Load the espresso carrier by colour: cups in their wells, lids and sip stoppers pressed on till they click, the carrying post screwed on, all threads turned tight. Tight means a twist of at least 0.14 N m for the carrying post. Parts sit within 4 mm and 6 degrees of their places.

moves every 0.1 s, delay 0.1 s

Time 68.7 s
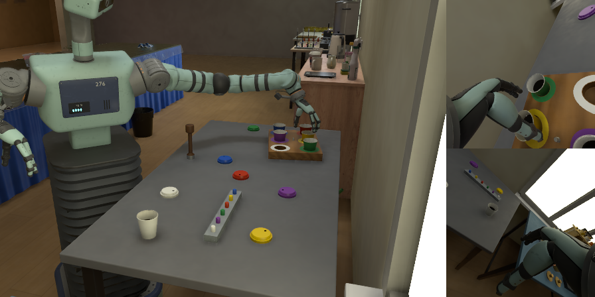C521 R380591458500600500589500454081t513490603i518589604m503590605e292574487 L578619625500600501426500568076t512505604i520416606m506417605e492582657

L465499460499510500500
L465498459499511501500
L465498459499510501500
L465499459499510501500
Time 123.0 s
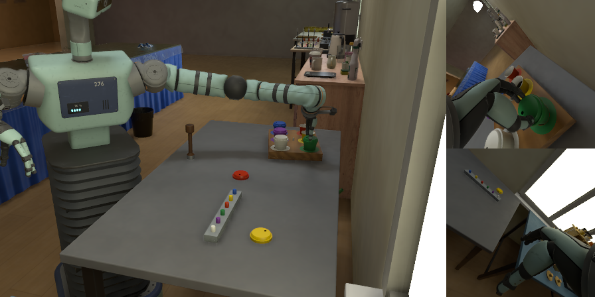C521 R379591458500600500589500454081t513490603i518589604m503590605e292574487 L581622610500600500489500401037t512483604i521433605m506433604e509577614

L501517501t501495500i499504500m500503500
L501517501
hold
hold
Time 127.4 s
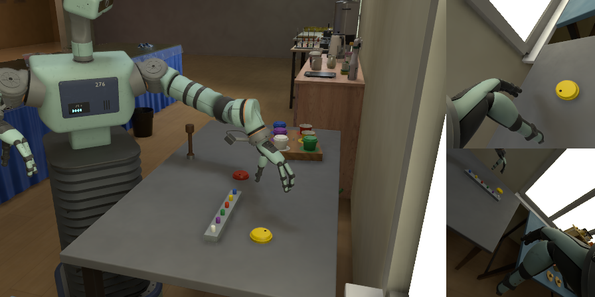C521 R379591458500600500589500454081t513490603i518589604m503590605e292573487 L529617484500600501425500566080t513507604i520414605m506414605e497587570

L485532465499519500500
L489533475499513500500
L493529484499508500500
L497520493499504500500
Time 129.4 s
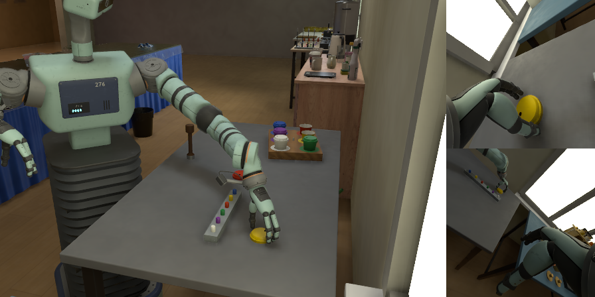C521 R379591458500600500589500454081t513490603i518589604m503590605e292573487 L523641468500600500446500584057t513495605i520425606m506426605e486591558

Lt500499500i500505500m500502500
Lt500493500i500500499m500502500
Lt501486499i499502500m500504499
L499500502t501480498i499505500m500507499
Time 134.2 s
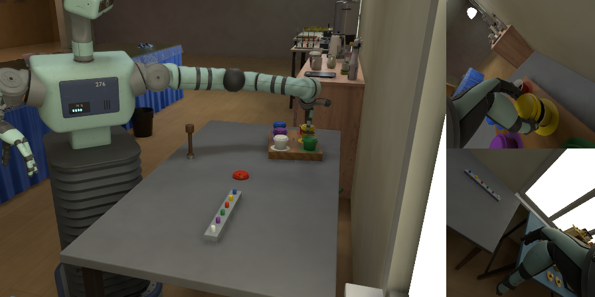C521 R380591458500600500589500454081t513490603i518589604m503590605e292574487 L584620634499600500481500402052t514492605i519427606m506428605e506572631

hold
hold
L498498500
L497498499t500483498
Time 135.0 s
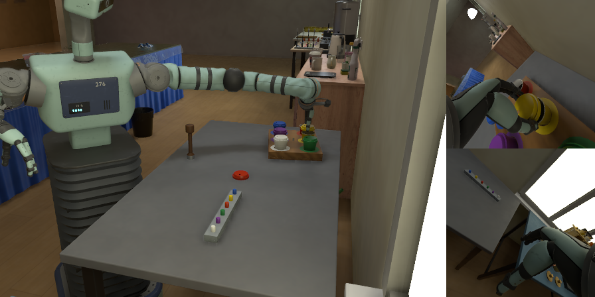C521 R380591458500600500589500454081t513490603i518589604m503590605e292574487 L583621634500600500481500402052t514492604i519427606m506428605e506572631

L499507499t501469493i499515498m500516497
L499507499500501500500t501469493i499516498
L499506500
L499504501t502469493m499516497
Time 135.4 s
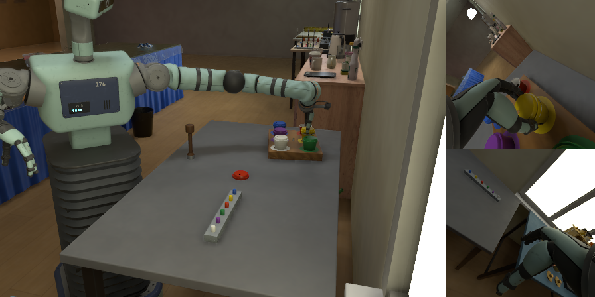C521 R380591458500600500589500454081t513490603i518589604m503590605e292574487 L584624634499600500480500402051t513491604i520428605m506428605e506574630

L498504500
L498506500
L499505500
L499507500
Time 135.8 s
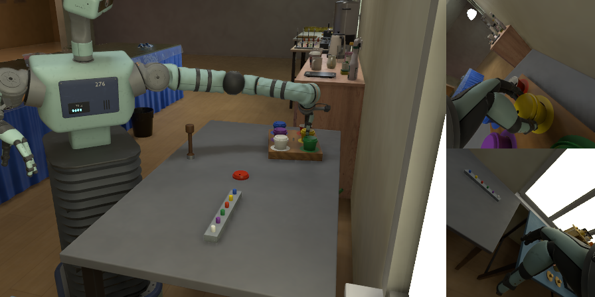C521 R379591458500600500589500454081t513490603i518589604m503590605e292574487 L583625634500600501480501402051t513491605i520428605m505428605e506575630

L499509500
L499509500
hold
hold
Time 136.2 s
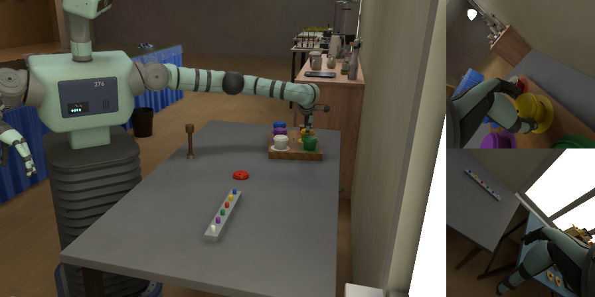C521 R379591458500600500589500454081t513490603i518589604m503590605e292574487 L583626634500600501480501402050t513491605i520427605m505428605e506576629

L500509501t503465490i499518498m500518496
L500510501t503464490
hold
L500511501
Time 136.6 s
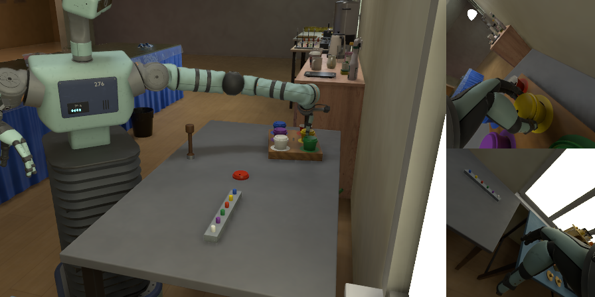C521 R379591458500600500589500454081t513490603i518589604m503590605e292574487 L583626634500600501480501402050t513491604i520428605m505428605e507576629

hold
hold
L500506501t502472494i499514499m500514498
L500502500t500490499i499505500m500505500
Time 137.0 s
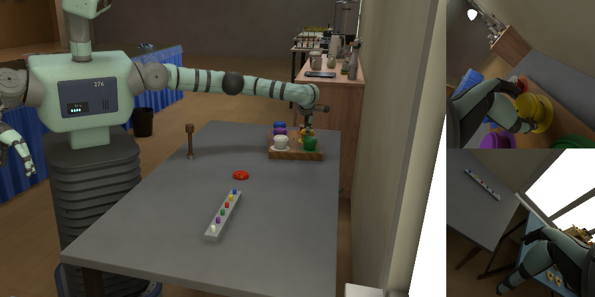C521 R379591458500600500589500454081t513490603i518589604m503590605e292574487 L583626634500600501480501402050t513491604i521427605m505428605e506576629

L500501501t500501500i500499500m500499500
L499500501499500500500t500501500i500499500
Lt500501500i500498500m500499500
L499499500t500501500i500498500m500498500
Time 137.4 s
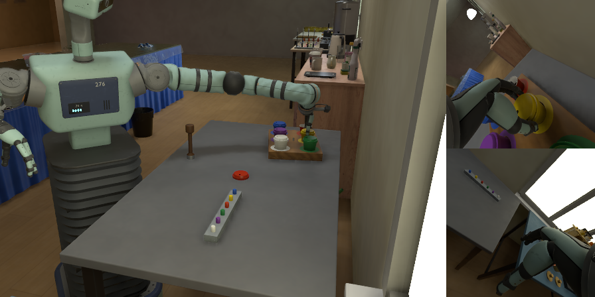C521 R380591458500600500589500454081t513490603i518589604m503590605e292574487 L583626634500600500480500402055t513494604i520426605m505427605e506575630

Lt500506500i500495500m500495500
Lt500511500i500490500m500488500
L498498501t500513499m500487500
Lt500508499i499495500m500492500
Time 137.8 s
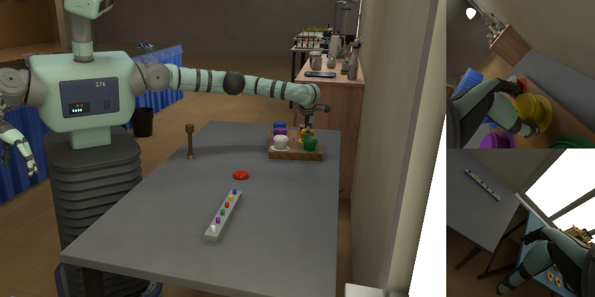C521 R380591458500600500589500454081t513490603i518589604m503590605e292574487 L584626633500600500480500402066t512499604i521420605m505421605e506575630

Lt500504500m500499500
L498497500t500495500i500504500m500504500
L498491500t500488500i500510500m500510500
L498484501t500487500i500513500m500513500
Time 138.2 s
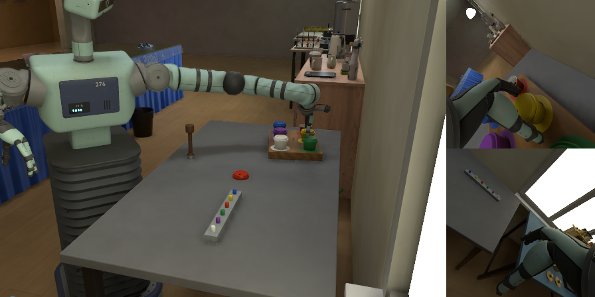C521 R380591458500600500589500454081t513490603i518589604m503590605e292574487 L584626634500600500480500402078t512506604i520416605m505414605e506575630

L498479500t500488500i500512500m500513500
L497478498500501500500t500488500i500513500m500512500
L492485492500504500500t500489500i500512500m500512500
L487493483500507500500t500491500i500505500m500510500
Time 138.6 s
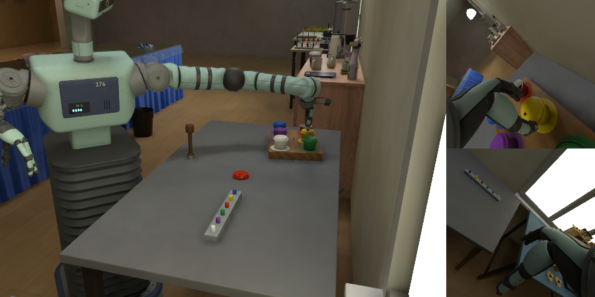C521 R380591458500600500589500454081t513490603i518589604m503590605e292574487 L583618633500600500479500402047t512490604i520432605m505430605e506571632

L480497472500512500500t500498500i500504500m500505500
L473497463500516500500t500498500m500503500
L468498459500518500500t500498500
L468499458499518501500t501486497i499507498m500507498e495491508
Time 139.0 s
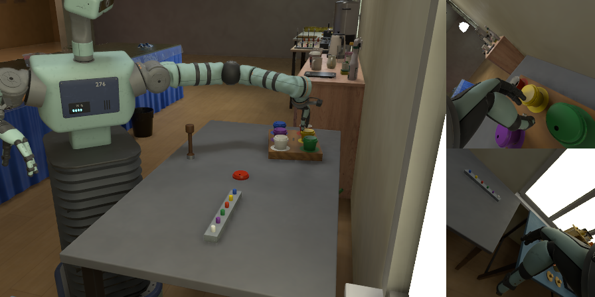C521 R380591458500600500589500454081t513490603i518589604m503590605e292574487 L576617621500600501463501407032t512484604i520439605m505439605e503566640

L468499457499518501500t500499500i500501500m500501500e498496503
L469498456499518501500i500499501m500499501e499497501
L469498456499519501500i501497501m500497501e501498497
L469498456499519501500e503500494
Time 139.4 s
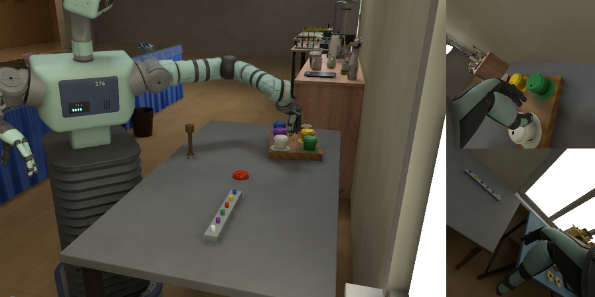C521 R379591458500600500589500454081t513490603i518589604m503590605e292574487 L562617602500600501439501421025t513479604i520442605m505441605e502562643

L469498456499518501500e505502490
L469498456499518500500e506505488
Re501502500 L469498457499519500500e507512485
L469498456499519501500e507519482
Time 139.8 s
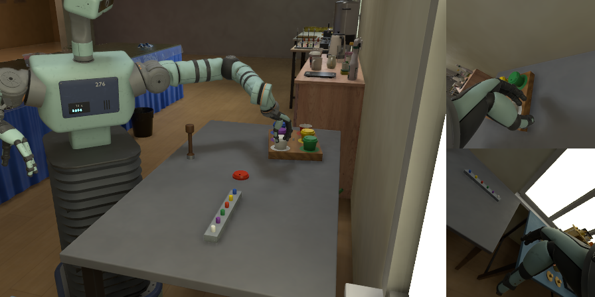C521 R379591458500600500589500454081t513490603i518589604m503590605e292574487 L549617583501600501419501441029t512482604i520440605m505440605e504562639

L469498456499519501500e507522479
L469499456499519501500e507524475
L470498455499519500500e506525472
L470498455499519500500e505524469
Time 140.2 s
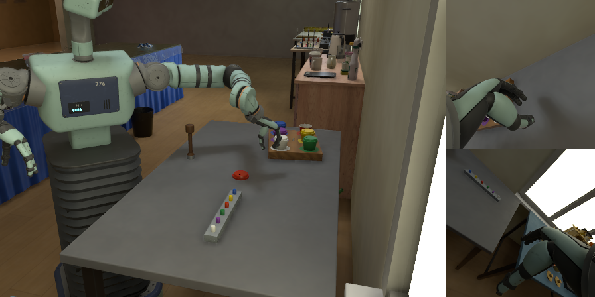C521 R379591458500600500589500454081t513490603i518589604m503590605e292574487 L535617563500600501406500467029t512482604i520440605m505440605e507570630

L469498456499519500500e503524467
L469498457499518500500e501524466
L470498457499518501500e498524464
L470501457500518501500e496525463
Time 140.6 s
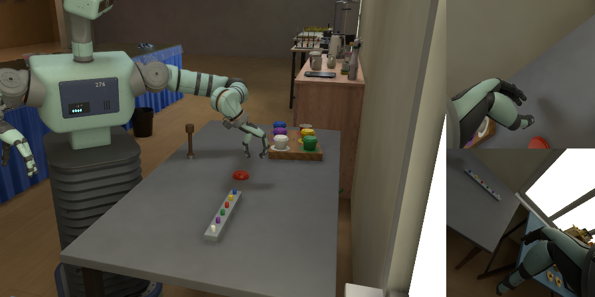C521 R379591458500600500589500454081t513490603i518589604m503590605e292574487 L522617544501600501400501495029t512482604i520440605m505440605e508580616

L472509461500517500500
L476518466499515500500
L481523475499512500500
L487524483499508500500
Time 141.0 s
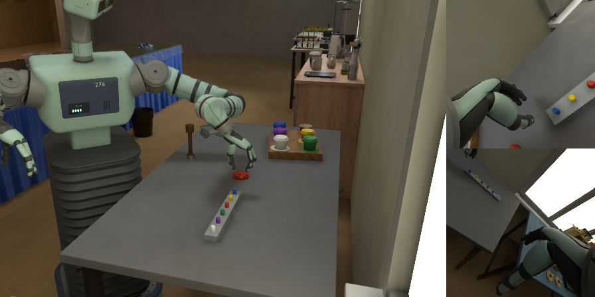C521 R379591458500600500589500454081t513490603i518589604m503590605e292574487 L510622526500600501402500520029t512482604i520440605m505440605e505591602

L492519491499504500500
L496511497499502500500
L499504500
L500500501
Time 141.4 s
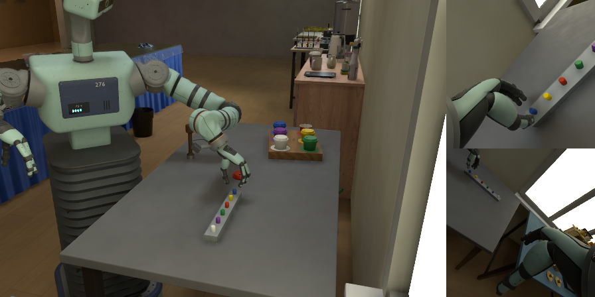C521 R379591458500600500589500454081t513490603i518589604m503590605e292574487 L506630520500600500404500528029t512482604i520440605m505440605e502598599

hold
hold
hold
hold
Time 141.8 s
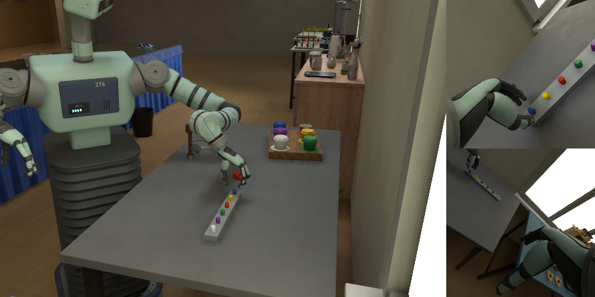C521 R379591458500600500589500454081t513490603i518589604m503590605e292574487 L506631520500600500404500528029t512482604i520440605m505440605e502598599

L500499502
hold
L500498501
hold
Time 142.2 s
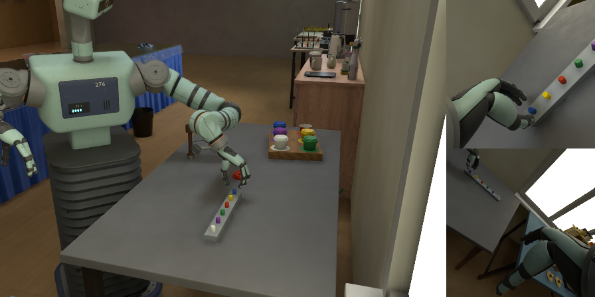C521 R379591458500600500589500454081t513490603i518589604m503590605e292574487 L506631521500600500404500528029t512482604i520440605m505440605e502598600

hold
L500505500t500497500i500503500m500503500
L500512500t500495500i500505500m500505500
L500512500i500505500
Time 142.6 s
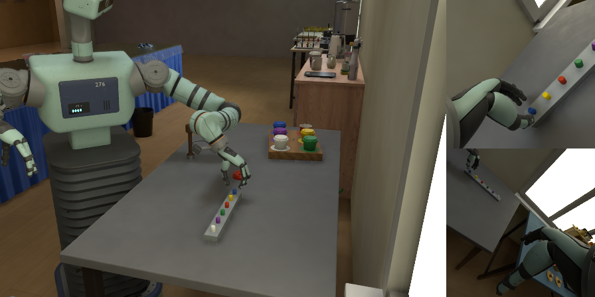C521 R379591458500600500589500454081t513490603i518589604m503590605e292574487 L507632520500600500404500528028t512481604i520441605m505441605e502598600

L500508501t500496500i500505500m500505500
L500503501t500496500i500505500m500505500
Li500505500m500505500
Lt500496500i500506500m500505500
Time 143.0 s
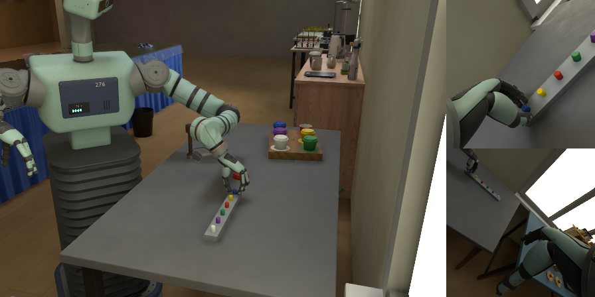C521 R379591458500600500589500454081t513490603i518589604m503590605e292574487 L507636520500600500404500528016t512476604i520447605m505447605e501600600

Lt500496500i500506500m500505500
Lt500496500i500506500m500505500
Lt500496500i499506500m500505500
Lt500497499i499502499m500501499
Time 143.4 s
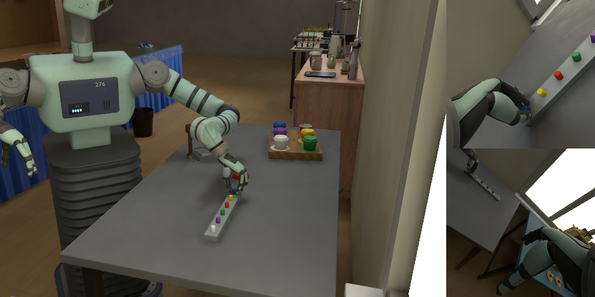C521 R379591458500600500589500454081t513490603i518589604m503590605e292574487 L507636520500600500404500528007t513472605i521454606m505452606e501600600

L499499501t501490497i498504498m500503498
Lt502484494i498506496m500506496
Lt502484494i498507497m499507496
L500497501t501489496i499505498m499505497
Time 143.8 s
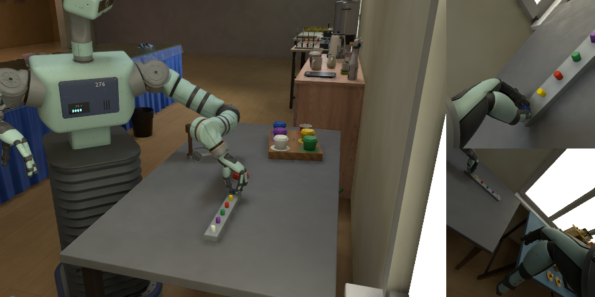C521 R379591458500600500589500454081t513490603i518589604m503590605e292574487 L507636520500600500404500528004t512471604i520455605m505453605e501600600

L500491501t501491497
L500482501
L500471502
L500462505
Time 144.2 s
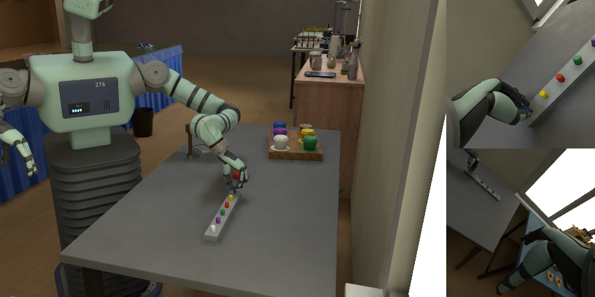C521 R379591458500600500589500454081t513490603i518589604m503590605e292574487 L507631520500600500404500528004t513470604i520455605m505453605e503597599

L503459514
L508462525t501490497
L512471537t501489496i498507497m500506497
L516482547t501487495m500507497e505479547
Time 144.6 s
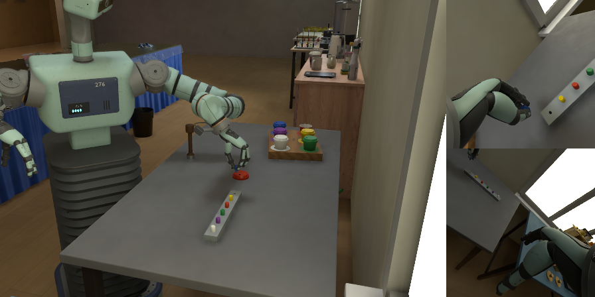C521 R379591458500600500589500454081t513490603i518589604m503590605e292574487 L509616526501600500404501528004t513470604i520455605m505453605e506589604

L517491552t502486495i498508497e498485554
L517497553501499501500t502486495e493485557
L517499553e488488556
L516500552501500500500e482500553
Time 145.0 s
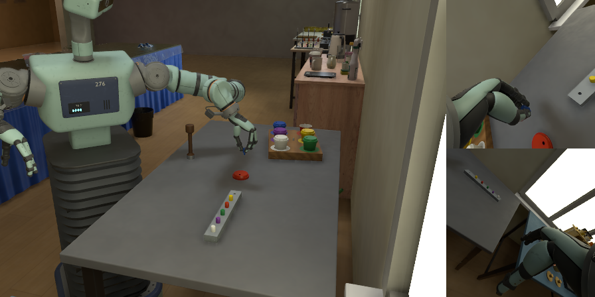C521 R379591458500600500589500454081t513490603i518589604m503590605e292574487 L516611547500600500404500528003t512470604i520455605m505453605e506581627

L517500551e476514550
L518499552e471523545
L518499554
L517500554
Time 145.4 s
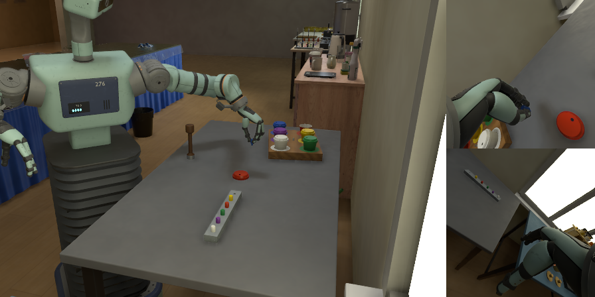C521 R379591458500600500589500454081t513490603i518589604m503590605e292574487 L523611569499600499404500529003t512470604i520455605m505453605e496586649

L517500554
L518499554
L518499554
L517500554e471517515
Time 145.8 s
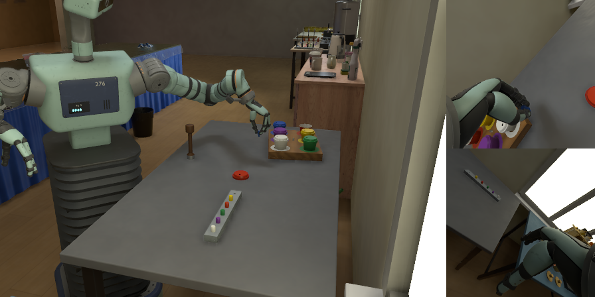C521 R379591458500600500589500454081t513490603i518589604m503590605e292574487 L531611593499600500404499529003t512470604i520455605m505453605e481595663

L517500554e475515511
L517500553
L517500554
L517499554
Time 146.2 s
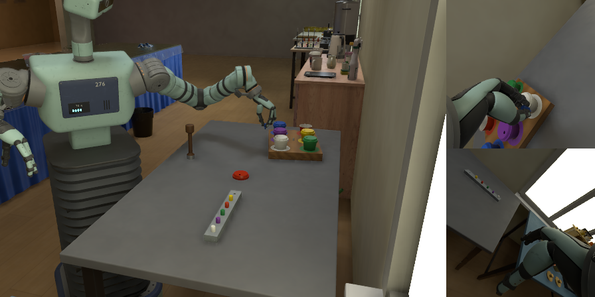C521 R379591458500600500589500454081t513490603i518589604m503590605e293574487 L539612616499600500404499528003t512470604i520455605m505453605e470601669

L517500553e491505502
L517501553
L516503552
L515504550
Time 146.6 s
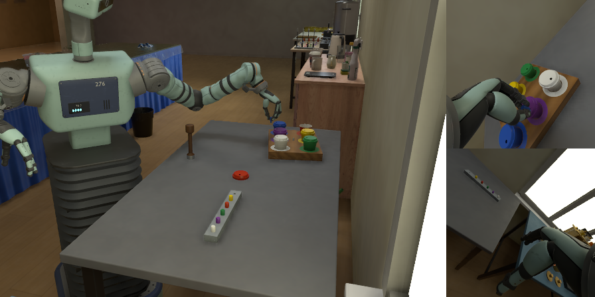C521 R379591458500600500589500454081t513490603i518589604m503590605e293574487 L547612639499600500404499529003t512470604i520455605m505453605e465602670

L513503543
L511502535
L507501524
L504500515
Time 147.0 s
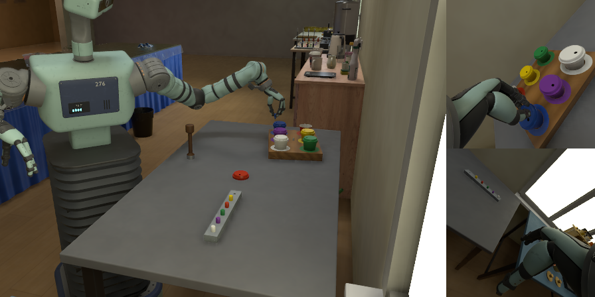C521 R380591458500600500589500454081t513490603i518589604m503590605e293574487 L553614657499600500404499528003t512470604i520455605m505453605e466600671

L501499508500500499500
Lt501491497i499504498m500505497
hold
hold
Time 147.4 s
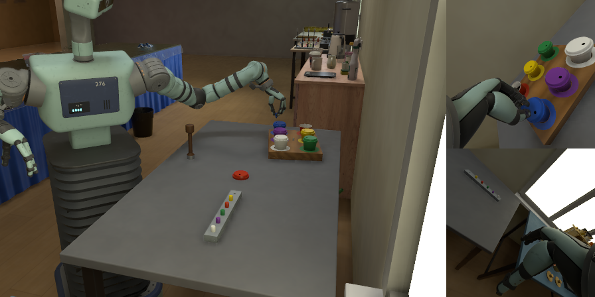C521 R380591458500600500589500454081t513490603i518589604m503590605e293574487 L555614661500600500404500528003t512470604i520455605m505453605e467600671

hold
L500503500e502505496
L501507500
L501508500
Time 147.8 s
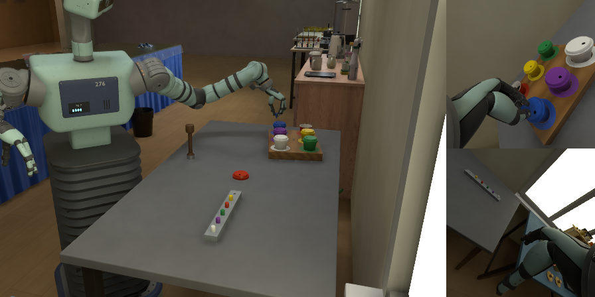C521 R379591458500600500589500454081t513490603i518589604m503590605e293574487 L555615661500600500404500528004t512470604i520455605m505453605e467601670

L500507501
L499504501
L498502500
L499502500
